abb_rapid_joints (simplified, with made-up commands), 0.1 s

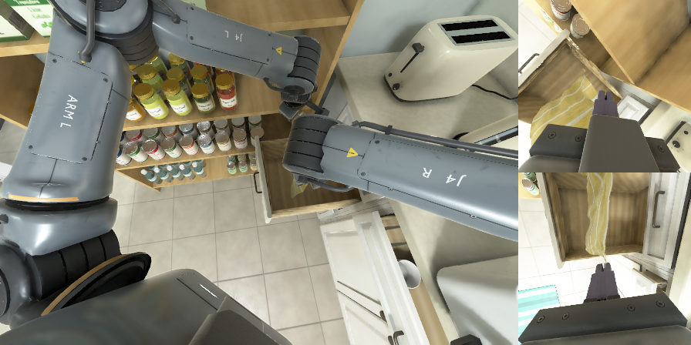R joints 120 2 -113 108 -73 10 -37, 440 -15 935, 25 -16 -95, 71 -64 30, 2. L joints 117 18 -127 90 -57 1 -122, 631 142 934, 42 6 -90, 89 -23 40, 2. Torso joints 562. Base. Head 31 69. Camera 208 29 1429, 31 19 -93, 52 -85 0
T_ROB_R: MoveAbsJ [120.0,2.2,-113.3,107.6,-73.1,10.2,-37.0], v10, fine, tool0;
T_ROB_R: g_MoveTo 1.6;
T_ROB_L: MoveAbsJ [117.2,18.4,-126.9,90.1,-57.0,0.9,-121.8], v10, fine, tool0;
T_ROB_L: g_MoveTo 1.8;
Set_torso [561.9];
Set_base [0.0,0.0,0.0];
Set_head [31.4,68.8];

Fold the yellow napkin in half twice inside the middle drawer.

T_ROB_R: MoveAbsJ [120.1,2.2,-113.3,107.6,-73.1,10.2,-37.1], v10, fine, tool0;
T_ROB_R: g_MoveTo 0.2;
T_ROB_L: MoveAbsJ [117.2,18.4,-126.9,90.0,-57.0,0.8,-121.9], v10, fine, tool0;
T_ROB_L: g_MoveTo 0.0;
